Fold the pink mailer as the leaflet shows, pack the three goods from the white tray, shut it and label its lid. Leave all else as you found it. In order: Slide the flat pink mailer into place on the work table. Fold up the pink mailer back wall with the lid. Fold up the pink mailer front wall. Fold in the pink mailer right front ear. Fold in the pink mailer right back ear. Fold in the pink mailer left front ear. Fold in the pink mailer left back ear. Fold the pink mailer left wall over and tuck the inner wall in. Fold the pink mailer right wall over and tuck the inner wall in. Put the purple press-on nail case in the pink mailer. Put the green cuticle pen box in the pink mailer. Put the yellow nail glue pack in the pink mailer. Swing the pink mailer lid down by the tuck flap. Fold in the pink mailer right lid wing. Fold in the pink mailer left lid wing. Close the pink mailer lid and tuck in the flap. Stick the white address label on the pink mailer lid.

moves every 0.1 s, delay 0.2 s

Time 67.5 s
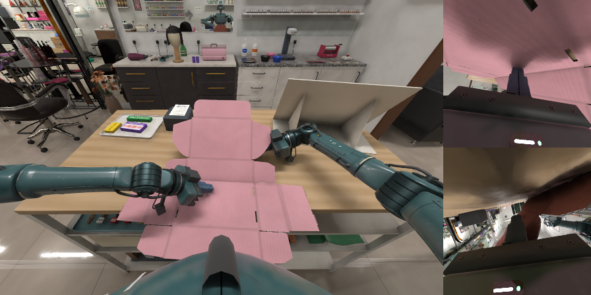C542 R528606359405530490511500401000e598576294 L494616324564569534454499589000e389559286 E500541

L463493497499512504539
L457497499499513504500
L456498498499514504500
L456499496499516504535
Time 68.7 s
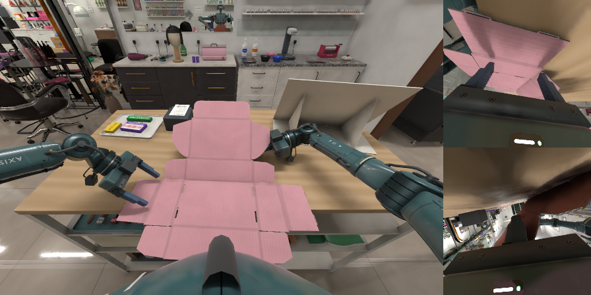C542 R528606359405531490511500401000e598576293 L447614321561579497505500600092e374547264 E500541

R497477485499489505500
R494476483499486505500 L500510500
R489479482499484503500
R486483481499483501500
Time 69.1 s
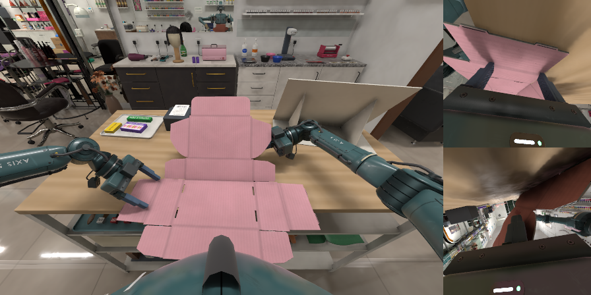C541 R527599355406526479521500402000e598574295 L447617321561579495506501600092e374547266 E500541

R483486480500482500500
R482489479501482498500
R481492477502484495500
R481495476504487494500e497490505
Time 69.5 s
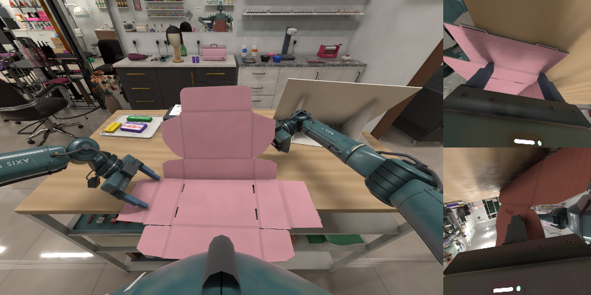C541 R522591346413523456545500411000e592571299 L447617321562579495506501600092e374547266 E500541

R482498475505490493500
R483501475506494492500
R483507475507497490500
R485513477508499490500
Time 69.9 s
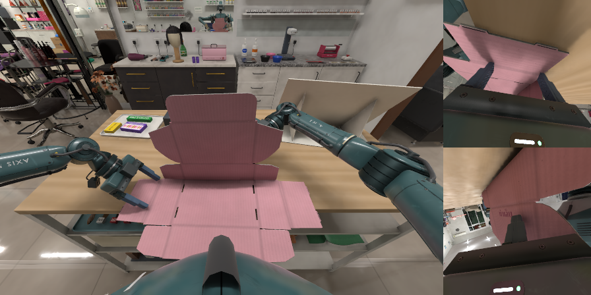C541 R514588335426533441562500422000e590567302 L447617321562579495506501600092e374547266 E500541

R487520480509501489500
R489525484510503488500
R491528488510506487500
R495527493509508488500
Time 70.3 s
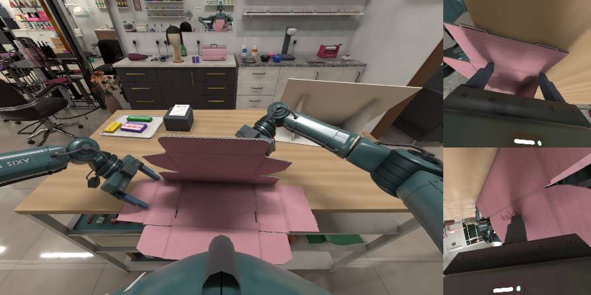C541 R508593325434551445564500423000e595566300 L447617321562579495506501600092e374547266 E500541

R498524496507508490500
R499518499505506492500
R500513501
R500511501
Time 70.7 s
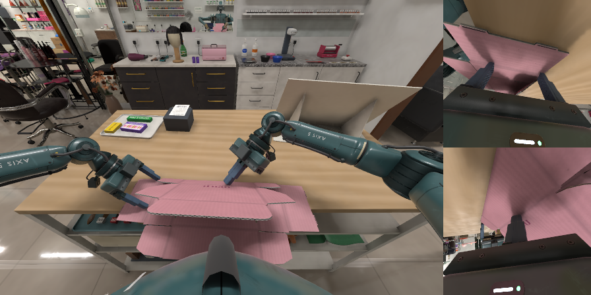C541 R505603320440569459556500417000e599565298 L447617321562579495506501600092e374547266 E500541

hold
hold
hold
hold
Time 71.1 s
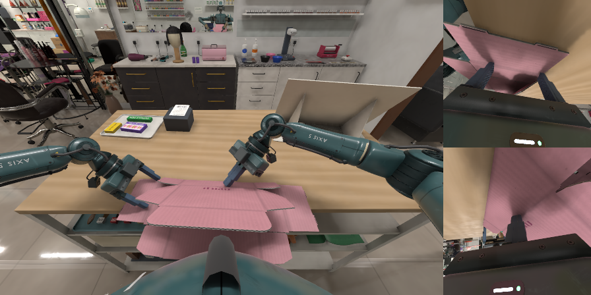C541 R505605320441571462554500416000e599564298 L447617321562579495506501600092e374548266 E500541

hold
hold
hold
hold
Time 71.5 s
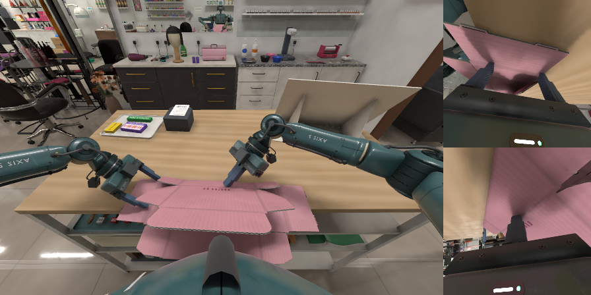C541 R505605320441571462554500416000e599564298 L447617321562579495506501600092e374548266 E500541

hold
hold
hold
hold
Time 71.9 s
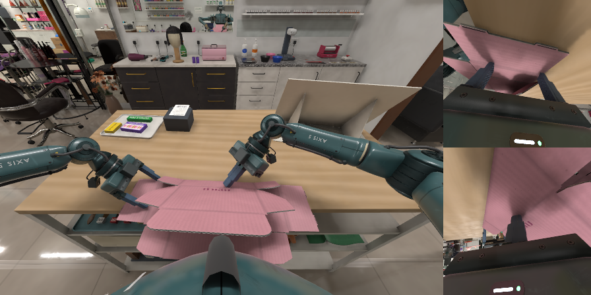C541 R505605320441571462554500416000e599564298 L447617321562579495506501600092e374547266 E500541

hold
hold
hold
hold
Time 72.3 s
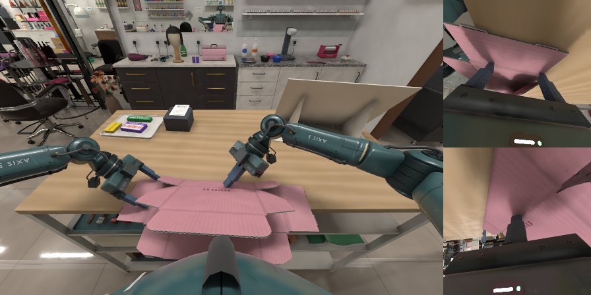C541 R505605320441571462554500416000e599564298 L447617321562579495506501600092e374547266 E500541

R500505502
R500505503
hold
hold
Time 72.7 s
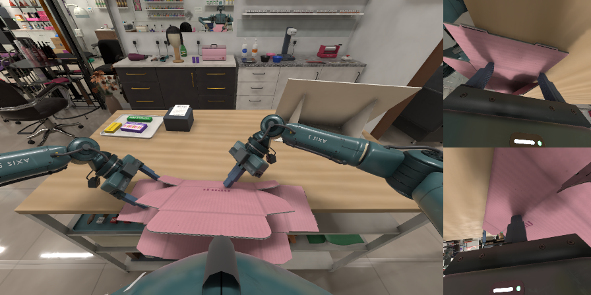C541 R505606320441571462554500416000e599565298 L447617321562579495506501600092e374547266 E500541

hold
R505500507498501503500
R510495512495502508500
R517492516493503512500
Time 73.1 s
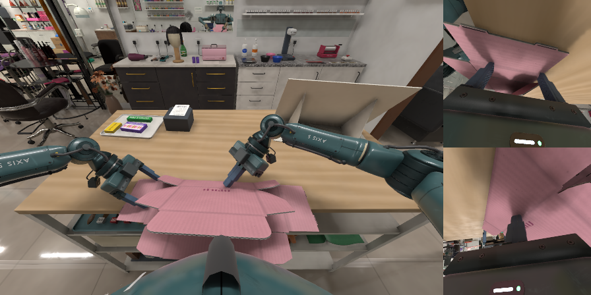C541 R505606320441572462554500416000e599565298 L447617321562579495506501600092e374547266 E500541

R521490519492505513500
R523492520493507513500
R525496519493508513500
R525499519494510513500
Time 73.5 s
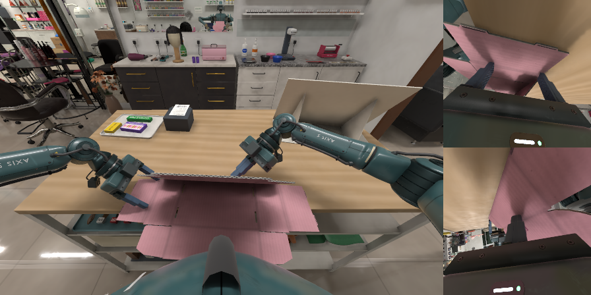C541 R512602327429558460549500413000e602568295 L447617321562579495506501600092e374547266 E500541

R524501518495512511500
R525504518496514509500e515505484
R525505518498514508500 L500508500
R523506515499512505500 L500497498502501502500
